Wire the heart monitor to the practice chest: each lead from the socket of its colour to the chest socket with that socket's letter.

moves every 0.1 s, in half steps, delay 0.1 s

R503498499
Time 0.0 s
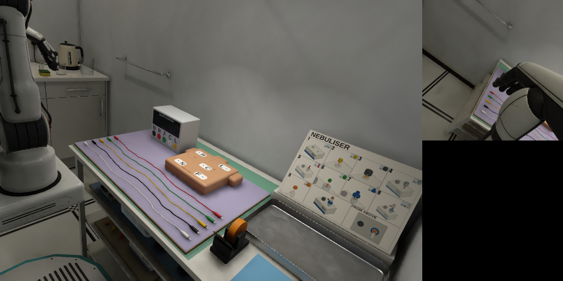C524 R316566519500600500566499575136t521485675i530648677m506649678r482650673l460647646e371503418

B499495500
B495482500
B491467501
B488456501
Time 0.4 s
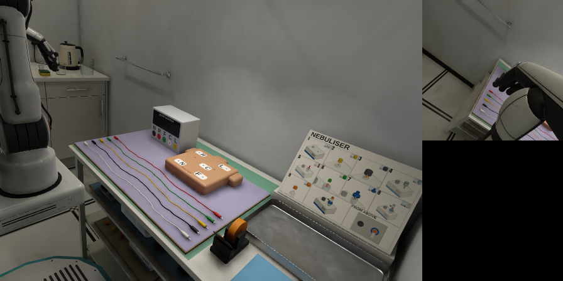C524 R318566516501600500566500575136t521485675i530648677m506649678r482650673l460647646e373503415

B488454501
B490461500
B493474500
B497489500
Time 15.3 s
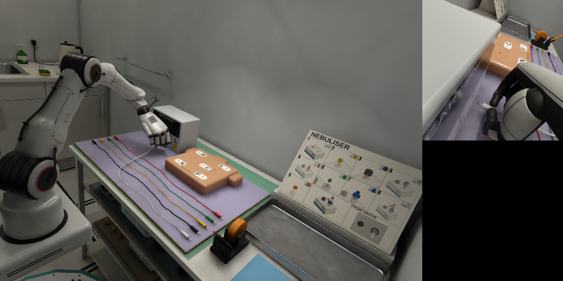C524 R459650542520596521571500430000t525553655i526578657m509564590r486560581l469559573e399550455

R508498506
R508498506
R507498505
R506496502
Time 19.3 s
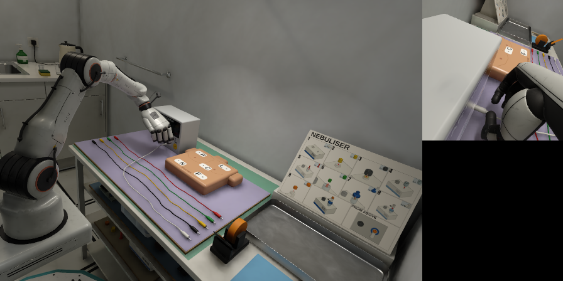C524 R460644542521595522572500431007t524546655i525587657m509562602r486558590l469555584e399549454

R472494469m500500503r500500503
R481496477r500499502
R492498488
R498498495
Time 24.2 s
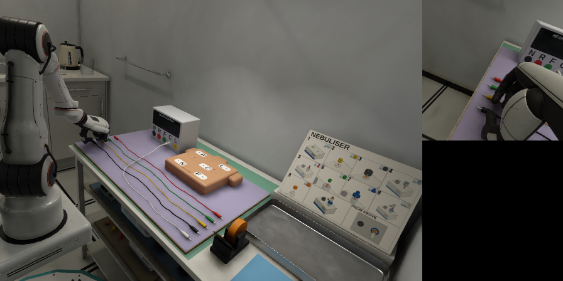C524 R373654538484595528569490572007t524546655i525587657m509562605r486557594l470555584e381529417

R501514498
R501512498
R501510498
R501510498
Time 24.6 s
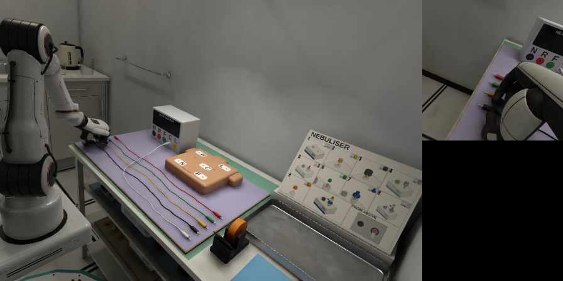C524 R373658538484595528569490572007t524546655i525587656m509562605r486557594l470555584e380530420

hold
Ri500501501
R501506498t500499500
hold
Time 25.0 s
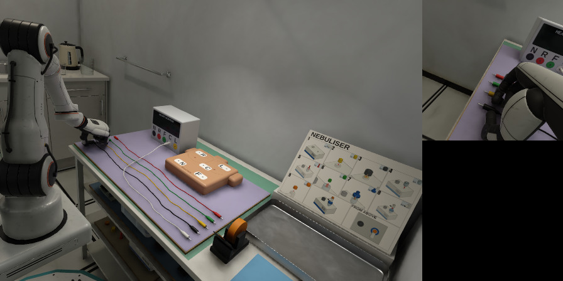C524 R373658538485595529569489572007t524546654i525587656m509562605r486557594l470555584e380530421

Rt500502500i500498501
Rt500505501i500496501
Rt500505500
Ri500495500
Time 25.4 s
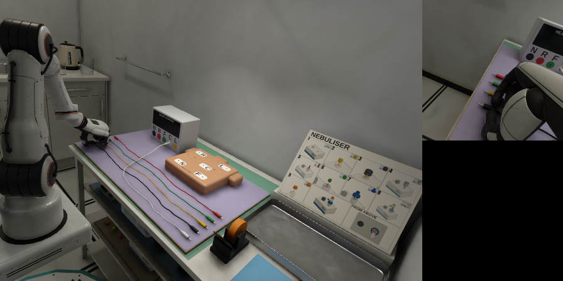C524 R373658538485595529569489572003t525548655i525584657m509562605r486557594l470555584e380530421

Rt500503500i501495500
Rt500503500i501495500
Rt500503500i501495500
Rt500499500i499500500
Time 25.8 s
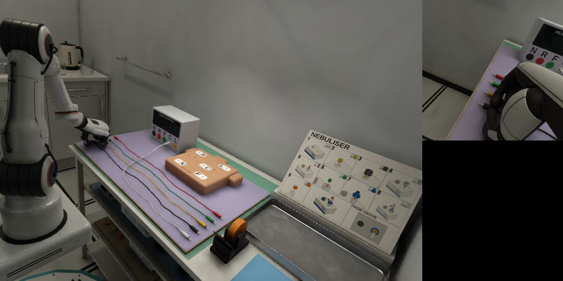C524 R373658538485594529569489572000t525552655i526579656m509562605r486557594l470555584e380530421

Rt500501498i500499499m500500499r500500499l500500499
Rt500503498i500498499m500500495r500500496l501500496
hold
Rm500500495r500500496l501501496
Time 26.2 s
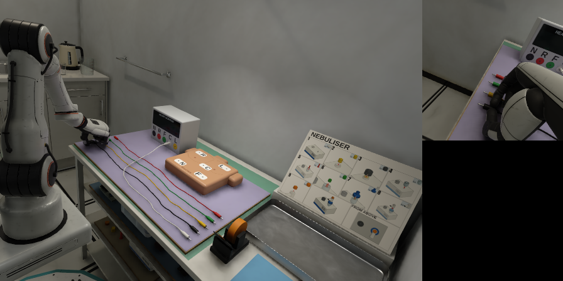C524 R373658538485594529569489572000t525552654i526578656m509562602r486557591l470555582e380530421

Ri500497499m500500496r500500496l501501496
Rt500504499m500500496r500500496
Rm500500496r500501496l500501497
R502504496m500500496r500501496l500501497
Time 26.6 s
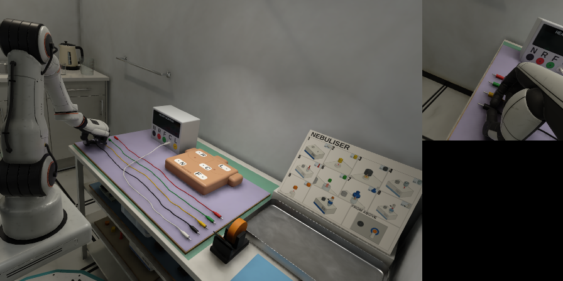C524 R373658538485594529569489572000t524552654i526578656m509562597r486557586l470556578e380530421

R502498496
R501488498m500501497r499502498l500501498
R504476500499502502500
R508468501499504502500t500502499i500498499m500501499r499502499l500501500
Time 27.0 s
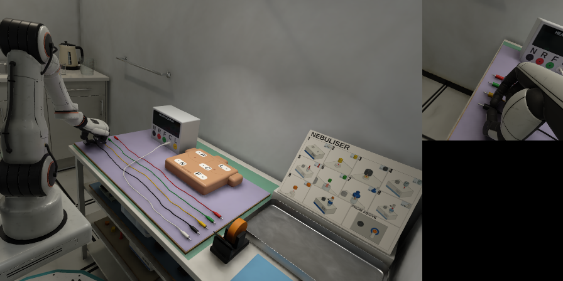C524 R373657538485595529569490572000t524552654i526579657m509563592r486558583l470558575e380530420

R517468505499514502500m500500502r500501501l500500501
R526470511499524502500m500500503r500500502l501499502
R534476512499530502500m500499503l501499502
R540480514499536502500m500500502r500500502l501499502
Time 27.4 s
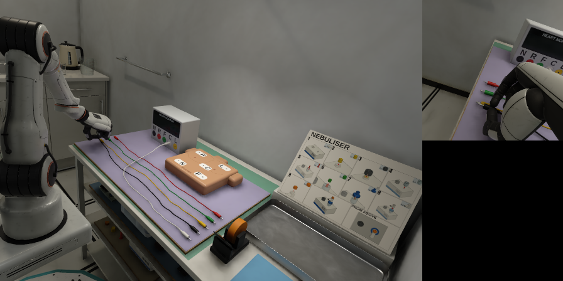C524 R378650540487594530578491562000t524552654i526579657m509563594r486559584l470558576e381529417

R541486515499538502500
R541488517500538500500t501503499i501497499
R543492516500538500500m500500499r500500499l500501499
R543494516499538502500i501496498m500500498r500501497l500501498
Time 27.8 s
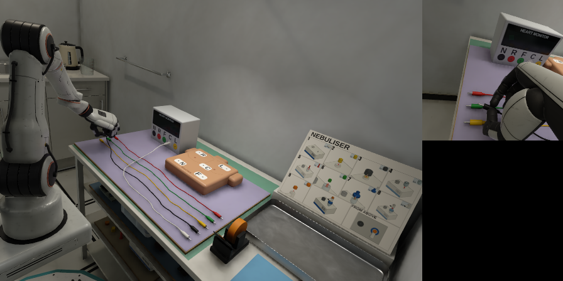C524 R387647544494594533592493538000t524552654i526579657m509563595r486559585l470557577e380530422

R543496518499538502500t500504498m500500497
R543496518499538502500r499501497l500501498
R544498518502538501500m500501498
R544498518502538501500
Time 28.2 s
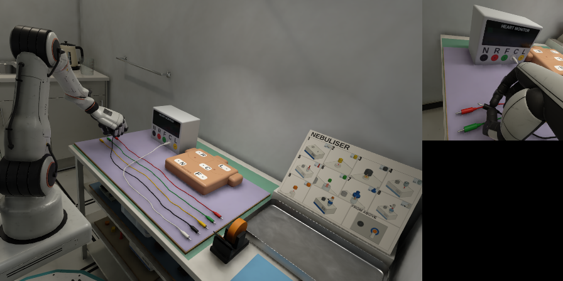C524 R397647547501594533599495510000t524552655i526578657m509563592r486560582l469559575e379534431

R543498518499538502500
R543498518499536502500
R543500518499538502500
R543500516499538502500
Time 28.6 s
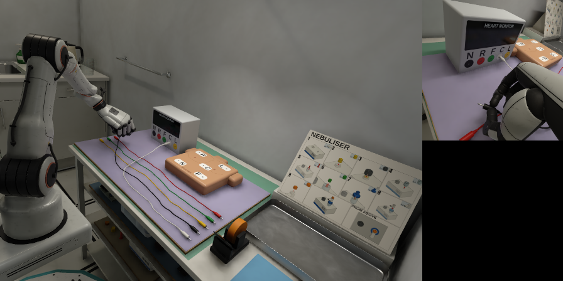C524 R407647551509595531598497481000t524552655i526578657m509564592r485560582l469559574e379539441

R544500518499538502500
R544500518501536503500
R543502518502536501500
R543504518500536500500
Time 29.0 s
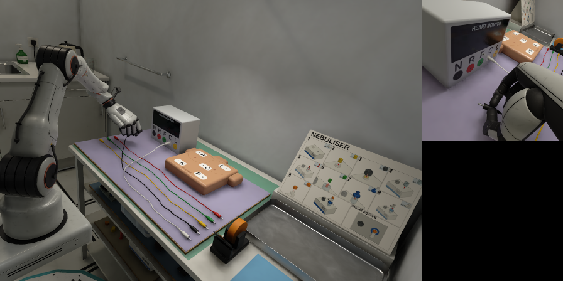C524 R417647555515595528589499454000t524552654i526578657m509564592r485560582l469559574e381546452

R539506516499534502500
R531506513501528503500
R523506507502522501500
R514506503500514500500
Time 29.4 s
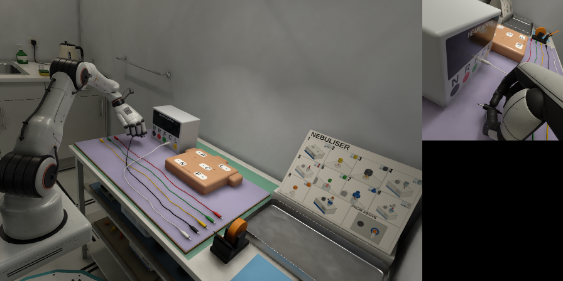C524 R424649559520595523575500434000t524552654i526578657m509564592r485560582l469559574e385556463

R506504500500506500500
R503500499t500503499
Rt500502500i500497499m500499502r500500501l501499501
Rm500499503r500499502l501499502
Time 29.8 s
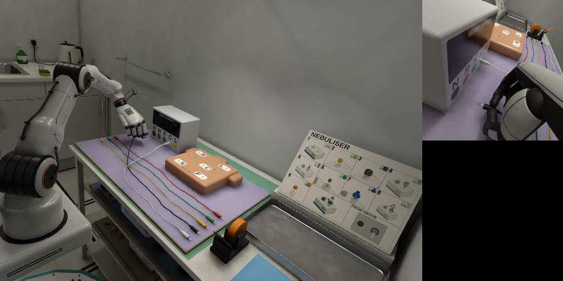C524 R426650559521595522572500431000t524552655i526578657m509564592r485560582l469559574e385560466

Rt501502499m500499504r500499503l501499503
Rl501499502
hold
R499496497
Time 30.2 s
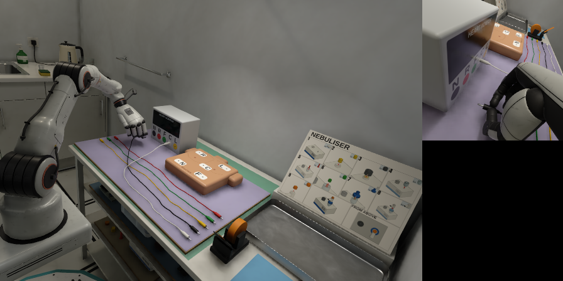C524 R426650559521595522572500431000t525552655i526578657m510562595r486559585l469557577e385560465

hold
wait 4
R510496508500502500500t501504498i501495497r500500501
R520496519500504500500t501507497i502493496m500501499r500500499l500501499
R530498527500506500500t501508497i502492496m500501497r500501497l500501497
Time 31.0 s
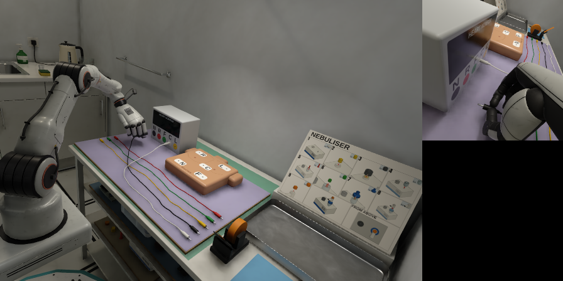C524 R426649560521595522572500430000t525552655i526578657m510562596r486559585l469557577e386560466

R531498530t501509496i502492495m500500496r500501496
R528498527503504499500t501510495i501490494m500500496r500501496l500501497
R522498520t501511494i502488493m500501497r500501497
R514498514t501513494i502487492
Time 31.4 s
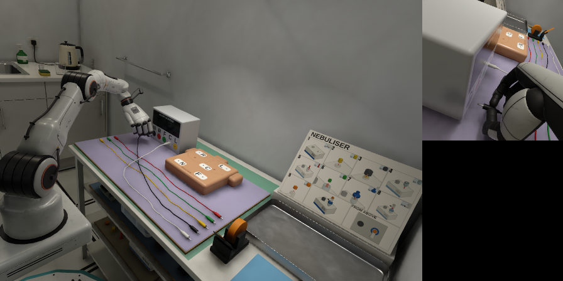C524 R433649566522595521569500428000t525553655i527578657m510563592r486560581l469558574e388569472

R510498508t501512494i502488493m500501498r500501499l501501499
R508496506t500507497i501492496r500501498
R508498506
R508498506r499501499
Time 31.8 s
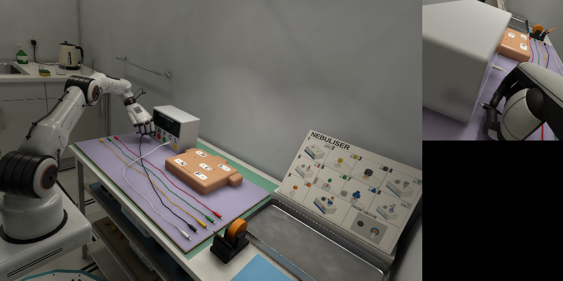C524 R435649569522595521569500427000t525553655i526578657m510564589r486561580l469560572e390573474

R507498505
hold
Rt502509496i502491494
Rt502510495i502489493
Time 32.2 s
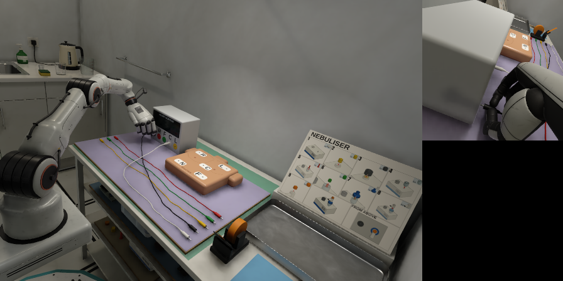C524 R436649571522595522569500428000t524553655i526578657m510564589r485561579l469560572e390575475

Rt501507497i501492495
hold
hold
hold
